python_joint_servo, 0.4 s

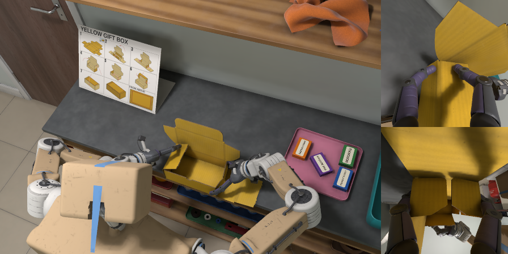R joints 88 33 -111 83 -30 31 -35, 427 -88 32, -10 73 -68, -99 -11 3, 121, tips 0 -66 148, 0 72 145. L joints 56 44 -96 125 23 -54 -162, 457 102 84, 79 -43 -43, 0 -70 71, 36, tips 0 27 146, 0 -25 147. Torso joints 412. Base. Camera -177 -414 1397, 47 31 -83, 40 -91 -11
right.servo_j([1.528, 0.575, -1.930, 1.451, -0.529, 0.544, -0.615])
right.gripper.move(0.121)
right.move_thumb(0.000, -0.066, 0.148)
right.move_index(0.000, 0.072, 0.145)
left.servo_j([0.980, 0.764, -1.678, 2.190, 0.397, -0.941, -2.819])
left.gripper.move(0.036)
left.move_thumb(0.000, 0.027, 0.146)
left.move_index(0.000, -0.025, 0.147)
torso.move(0.412)
base.move(0.000, 0.000, 0.000)

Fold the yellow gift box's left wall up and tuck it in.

right.servo_j([1.528, 0.575, -1.930, 1.450, -0.529, 0.546, -0.617])
right.gripper.move(0.106)
right.move_thumb(0.000, -0.046, 0.152)
right.move_index(0.000, 0.040, 0.151)
left.servo_j([1.025, 0.716, -1.674, 2.188, 0.285, -1.073, -2.809])
left.gripper.move(0.032)
left.move_thumb(0.000, 0.023, 0.145)
